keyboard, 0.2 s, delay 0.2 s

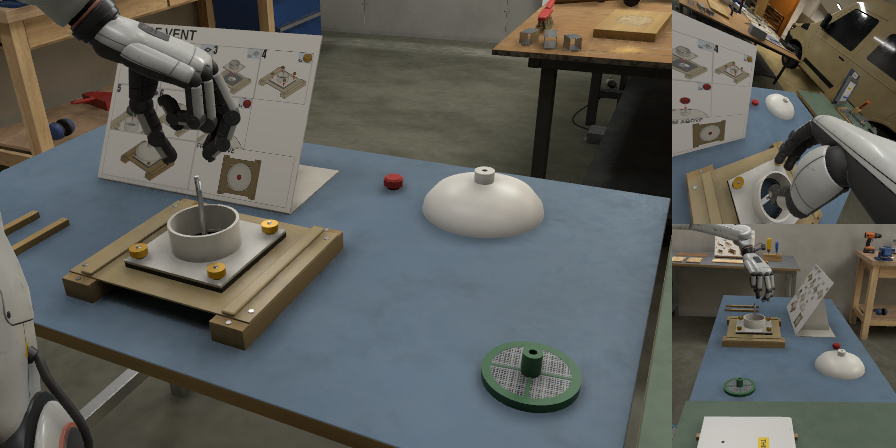R -220 349 898, 3 100 0, 99 -3 15, 35, tips 21 38 177, 34 94 178, 9 95 177, -14 57 94, -30 55 84. Base. Camera 526, -2 47 88, 100 4 0

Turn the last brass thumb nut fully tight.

> d11 f9 s35 q8
